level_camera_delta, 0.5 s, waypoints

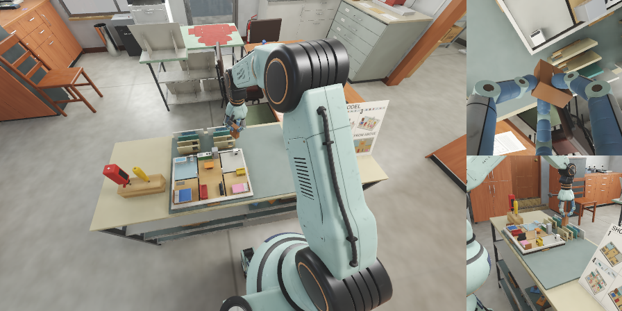R 14 574 548, -1 100 0, -67 -1 75, 23, tips 0 -18 145, 17 9 146, -18 10 146. Base. Camera 774, 0 83 56, 100 0 0

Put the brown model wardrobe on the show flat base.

R343500370500432502485t500504498i490497496m510497496 B500500500
